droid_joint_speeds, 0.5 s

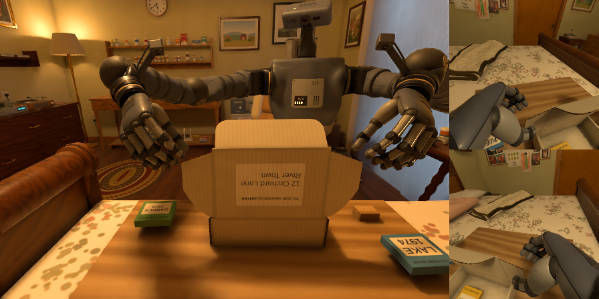R joints 85 37 -46 29 98 -75 -5, 732 -351 223, -3 67 -74, 100 7 3, 39, tips 15 20 124, 21 74 125, 4 74 125, -12 74 122, -28 76 109. L joints 83 22 -69 74 65 -53 70, 709 -18 221, 7 -66 -75, -100 -7 -3, 38, tips 15 -20 125, 21 -74 125, 4 -74 126, -13 -75 122, -28 -77 109. Torso joints 542. Base. Camera 1132 -220 362, -94 -11 -32, -11 99 -2

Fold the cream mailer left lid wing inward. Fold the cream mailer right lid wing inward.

[-0.19, 0.05, 0.02, 0.30, -0.01, 0.13, 0.14, 0.74, 0.000, 0.010, 0.000, 0.000, -0.013, 0.000, 0.000, -0.016, 0.000, 0.000, -0.016, 0.000, 0.000, -0.018, 0.000, -0.06, -0.10, -0.03, -0.07, -0.11, 0.07, 0.05, 0.79, 0.000, -0.014, 0.000, 0.000, 0.016, 0.000, 0.000, 0.020, 0.000, 0.000, 0.020, 0.000, 0.000, 0.015, 0.000, 0.000, 0.000, 0.000, 0.000]
